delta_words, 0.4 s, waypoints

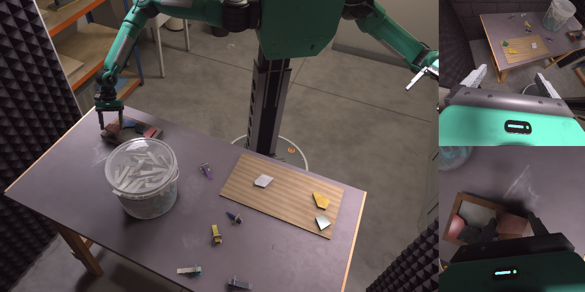R -469 1078 1041, 1 84 -54, -100 0 -2, 71. L 697 763 878, -65 63 -44, -59 -5 80, 110. Base. Camera 1149, 0 76 65, 100 0 0

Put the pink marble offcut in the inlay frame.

R right 1 down 8 away 1 tipright 1 close 4 L right 0 B500500500
